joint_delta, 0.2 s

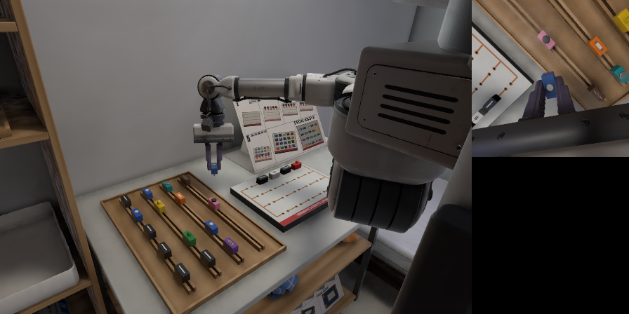R joints 59 95 -93 96 -74 90 -112, 726 -75 112, -17 11 -98, 52 86 0, 17. Torso joints 601. Base. Camera 96 345 522, 70 -56 -45, -61 -79 2

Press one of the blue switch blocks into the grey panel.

R536503502518507485576483 B500500500
